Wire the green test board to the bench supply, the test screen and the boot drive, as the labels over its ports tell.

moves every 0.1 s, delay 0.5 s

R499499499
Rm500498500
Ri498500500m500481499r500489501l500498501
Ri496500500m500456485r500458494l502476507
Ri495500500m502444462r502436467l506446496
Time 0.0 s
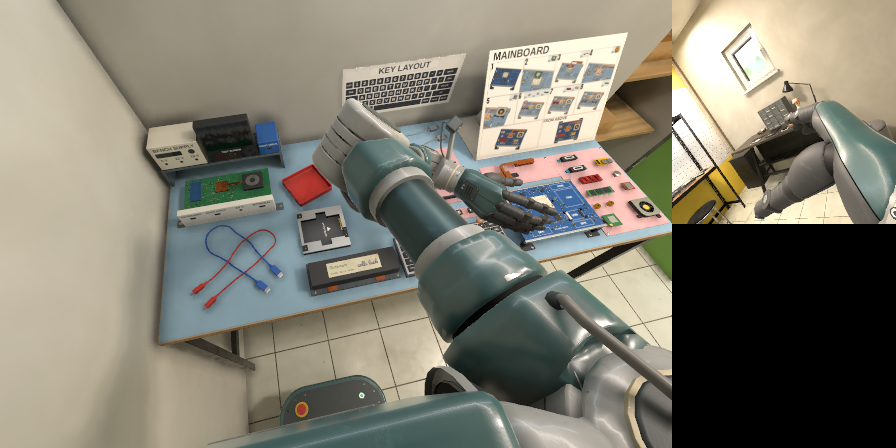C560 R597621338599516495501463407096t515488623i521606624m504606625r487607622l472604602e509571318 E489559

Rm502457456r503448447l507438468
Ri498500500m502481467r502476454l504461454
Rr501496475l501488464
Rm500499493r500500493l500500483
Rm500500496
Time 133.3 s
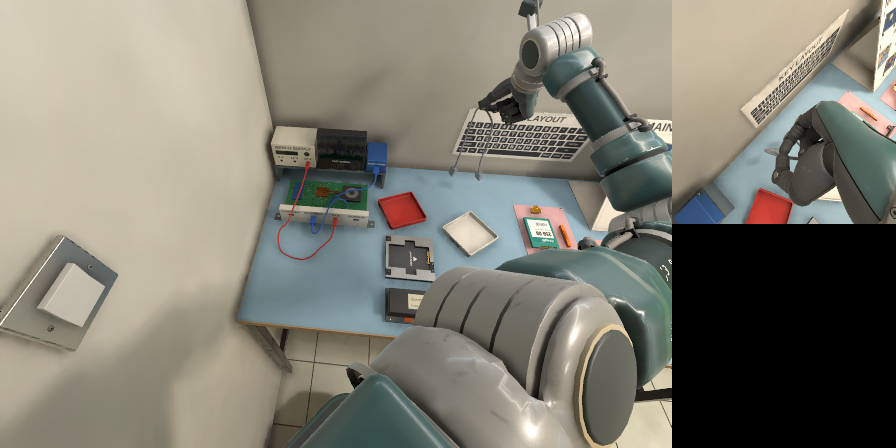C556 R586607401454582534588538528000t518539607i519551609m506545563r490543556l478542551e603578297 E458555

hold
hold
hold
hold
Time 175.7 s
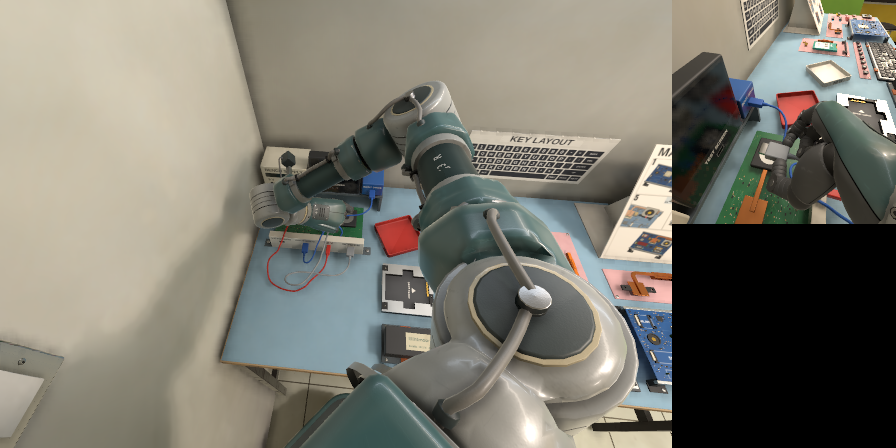C555 R500655368511581557599497485007t519530607i518561609m507544567r490542559l478541554e534572344 E458555

hold
hold
E501504
E505515
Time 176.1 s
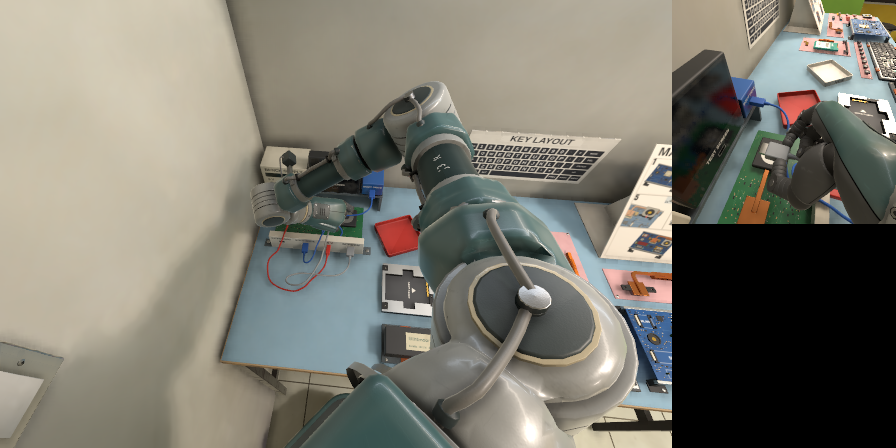C556 R500656368511582557599497485007t519530607i518561609m507544567r490542559l478541554e534572343 E458555

E508524
E508522
hold
hold
hold
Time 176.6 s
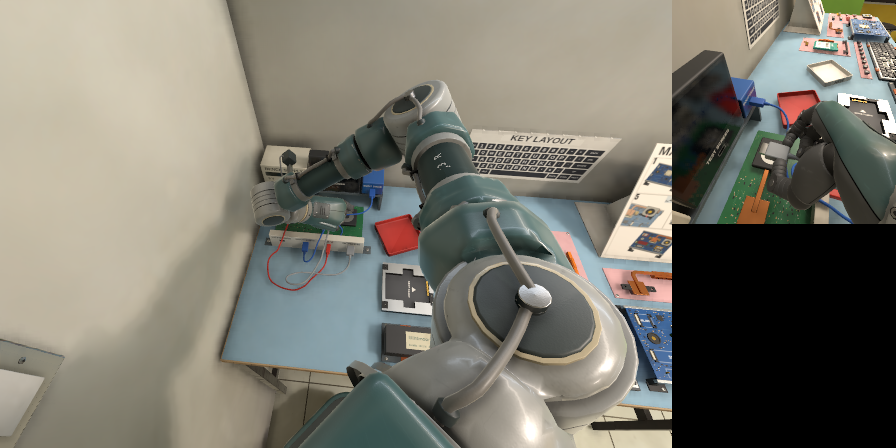C556 R500656368511582557599497485007t519530607i518561609m507544567r490542559l478541554e534572343 E458555

hold
hold
hold
R499501503499499500500
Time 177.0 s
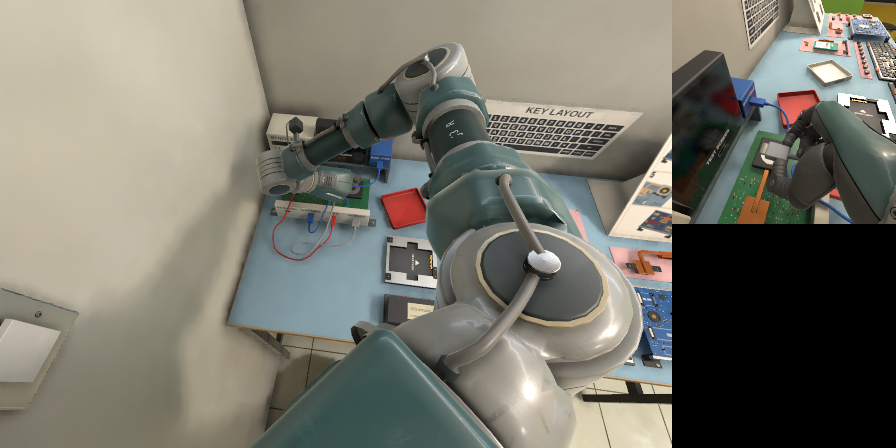C561 R504654370513582556598497482007t519530607i518561609m507544567r490542559l478541554e538571343 E459560

R499503509498498500500
R499507515497498500500
R500509519497498499500
R501508519
R502505516500499500500
R502502510
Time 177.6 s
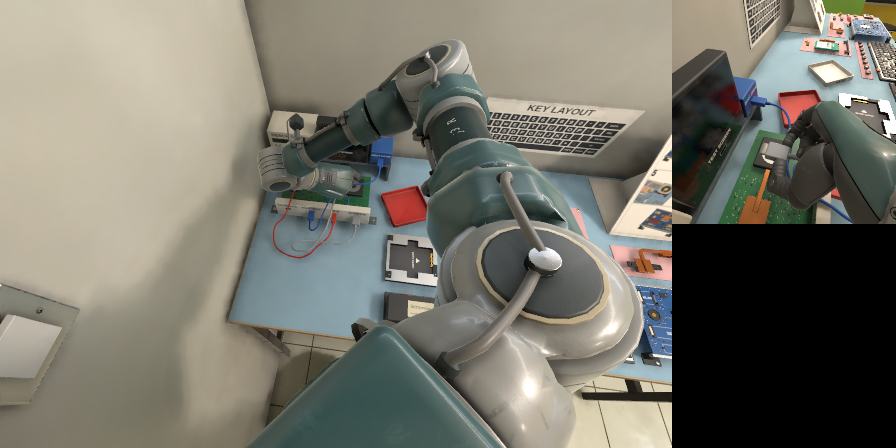C561 R504655371513582555598497482007t519530607i518561609m507544567r490542559l478541554e538571343 E460560

R501500505
R500499502
hold
hold
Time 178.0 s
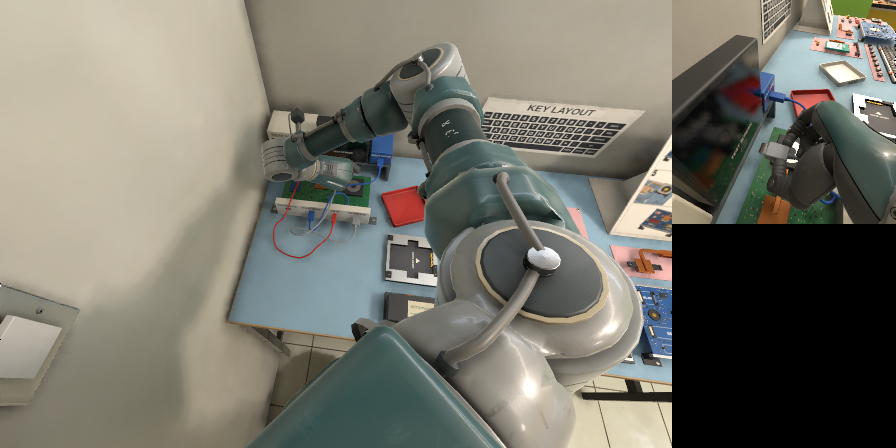C561 R505659379512584553599495485007t519530607i518561609m507544567r490542559l478541554e536572343 E460560

hold
hold
hold
hold
